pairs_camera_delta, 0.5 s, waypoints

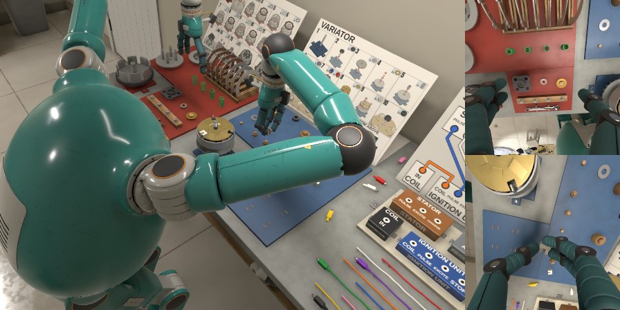R 94 -73 992, -4 70 71, 58 -56 58, 8, tips 0 -13 145, 12 8 145, -12 15 146. L -125 -303 1160, -4 70 71, 52 62 -59, 110, tips 0 64 145, 12 -63 147, -12 -63 147. Base. Camera 1644, 4 -70 -71

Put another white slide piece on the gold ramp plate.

R: position x=-101 y=-19 z=+7 rotation rx=+1.0 ry=-24.5 rz=-24.6 grip=-8 thumb thumb_x=+0 thumb_y=+3 thumb_z=-2 index index_x=+0 index_y=+1 index_z=+0 middle middle_x=+0 middle_y=-6 middle_z=-2 | L: position x=-1 y=+0 z=+0 rotation rx=-0.3 ry=-0.7 rz=-0.6 grip=+1 thumb thumb_x=+0 thumb_y=+0 thumb_z=+1 index index_x=+0 index_y=+0 index_z=+0 middle middle_x=+0 middle_y=+0 middle_z=+0 | base forward=+0 left=+0 turn_left=+0.0
